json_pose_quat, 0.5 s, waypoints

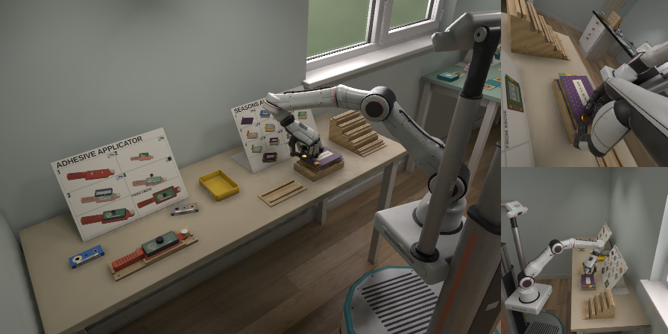R 528 316 56, 0 2 -100, -53 -85 -1, 13, tips 24 42 154, 25 91 156, 9 62 104, -14 58 92, -31 56 82. Base. Camera -726 951 924, 80 -24 -54, -32 -95 -4
{"arm": {"position": [0.528, 0.316, 0.056], "rotation": [0.007, -0.961, 0.276, 0.004], "gripper": 0.013, "thumb": [0.024, 0.042, 0.154], "index": [0.025, 0.091, 0.156], "middle": [0.009, 0.062, 0.104], "ring": [-0.014, 0.058, 0.092], "little": [-0.031, 0.056, 0.082]}, "base": [0.000, 0.000, 0.000]}

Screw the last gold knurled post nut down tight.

{"arm": {"position": [0.529, 0.314, 0.056], "rotation": [0.002, -0.965, -0.261, 0.003], "gripper": 0.014, "index": [0.024, 0.092, 0.156], "middle": [0.009, 0.062, 0.105], "ring": [-0.014, 0.057, 0.094], "little": [-0.030, 0.055, 0.084]}}
